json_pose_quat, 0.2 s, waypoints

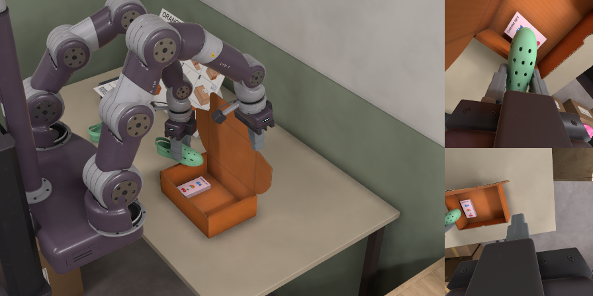R 452 -201 330, 17 0 -98, -1 -100 0, 0. L 424 114 128, 0 1 -100, -89 -45 -1, 40. Base. Camera -429 -1271 1349, 47 65 -60, 81 -58 0
{"right": {"position": [0.452, -0.201, 0.330], "rotation": [0.002, -0.996, 0.004, -0.087], "gripper": 0.000}, "left": {"position": [0.424, 0.114, 0.128], "rotation": [0.003, -0.852, 0.524, 0.001], "gripper": 0.040}, "base": [0.000, 0.000, 0.000]}

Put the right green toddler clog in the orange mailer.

{"right": {"position": [0.451, -0.201, 0.330]}, "left": {"position": [0.430, 0.056, 0.127], "rotation": [-0.001, -0.787, 0.617, -0.003], "gripper": 0.036}}
